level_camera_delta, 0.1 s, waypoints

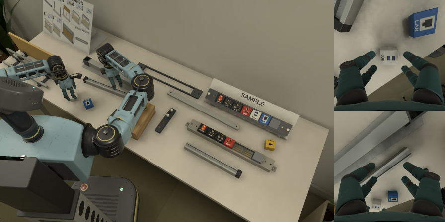R -314 1091 900, 0 100 0, 43 0 -90, 57, tips 18 -37 131, 19 37 131, -19 36 131, -19 -37 131. L -557 1127 860, 0 100 -1, 23 -1 -97, 57, tips 19 37 131, 19 -36 131, -19 -37 131, -19 37 131. Base. Camera 1902, -3 84 54, 100 3 0

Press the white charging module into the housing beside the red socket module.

R500499500500501499499t500500500i500500500m500500500r500499500 L500518500501501500494t500495500i500505500m500505500r500495500 B500500500
